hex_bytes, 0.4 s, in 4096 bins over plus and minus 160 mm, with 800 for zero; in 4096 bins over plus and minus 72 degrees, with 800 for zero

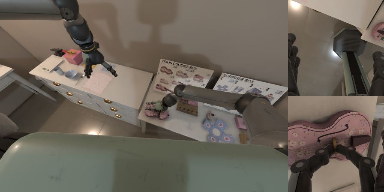R 97 732 300, -28 95 10, -90 -30 31, 0, tips 0 -11 144, 23 81 144, 0 6 146, -23 86 142. L -238 403 386, 0 100 0, 100 0 -6, 126, tips 0 76 145, 23 -74 147, 0 -74 147, -23 -74 147. Base. Camera 797, 0 86 51, 100 0 0

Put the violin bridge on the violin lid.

80083F8228B8804800FFF8008008008008008008008008008008008008037F8803800800800000800800800800800800800800800800800800800800800
